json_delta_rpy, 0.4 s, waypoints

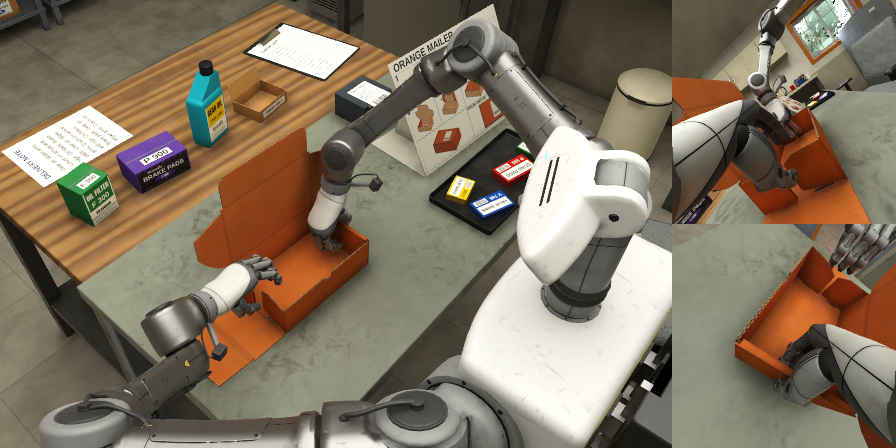R 591 -202 27, -4 -35 -93, 5 93 -35, 5, tips 17 39 133, 25 59 133, 6 61 132, -11 47 60. L 576 44 87, 3 -57 -82, -4 82 -57, 49, tips 13 -19 133, 25 -84 136, 6 -84 135, -11 -84 131. Base. Camera -33 510 1087, 46 -51 -73, -75 -66 -1

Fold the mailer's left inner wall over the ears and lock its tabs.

{"right": {"position": {"x": -1.8, "y": -1.9, "z": -8.2}, "rotation": {"roll": -0.4, "pitch": 0.1, "yaw": -0.1}, "grip": 0.00, "thumb": {"thumb_x": 5.0, "thumb_y": 40.1, "thumb_z": -21.9}, "index": {"index_x": -2.9, "index_y": -14.5, "index_z": -6.3}, "middle": {"middle_x": -0.5, "middle_y": -14.1, "middle_z": -6.6}, "ring": {"ring_x": 0.1, "ring_y": -0.9, "ring_z": 0.5}}, "left": {"position": {"x": 28.8, "y": 56.5, "z": 24.4}, "rotation": {"roll": 1.5, "pitch": 0.2, "yaw": 15.8}, "grip": 0.48, "thumb": {"thumb_x": 0.0, "thumb_y": 0.9, "thumb_z": 0.6}, "index": {"index_x": 0.0, "index_y": -0.4, "index_z": 0.0}, "middle": {"middle_x": 0.0, "middle_y": 0.4, "middle_z": 0.7}}, "base": {"forward": 0.0, "left": -0.1, "turn_left": 0.0}}
